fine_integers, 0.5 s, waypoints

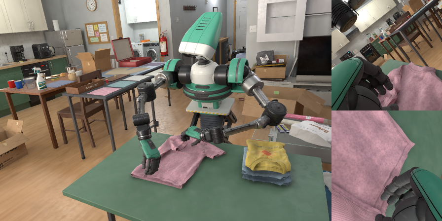R 701 -55 36, 21 -35 -91, 18 93 -31, 23, tips 15 28 124, 21 66 125, 4 66 125, -12 66 122, -27 68 109. L 413 30 42, -22 -51 -83, 32 77 -55, 23, tips 15 -27 124, 21 -65 125, 4 -65 125, -12 -67 121, -28 -68 109. Base. Camera 1428 480 628, -82 -47 -34, -47 88 -9
70139,-5549,3563,2082,28507,-4908,2311,1496,2792,12438,2051,6603,12513,434,6602,12538,-1215,6576,12194,-2735,6813,10950,41323,2966,4161,-5764,-28367,8540,2295,1531,-2744,12441,2115,-6534,12507,381,-6545,12543,-1224,-6673,12135,-2753,-6825,10897,0,0,0

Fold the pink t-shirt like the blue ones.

67945,-2550,7441,3915,29307,-2825,2294,1492,2804,12438,2048,6637,12506,456,6661,12553,-1212,6584,12192,-2733,6839,10955,43488,10309,7607,-2435,-30392,5740,2288,1528,-2755,12441,2117,-6526,12509,387,-6616,12586,-1212,-6599,12128,-2818,-6871,10950,-5,-1,-6
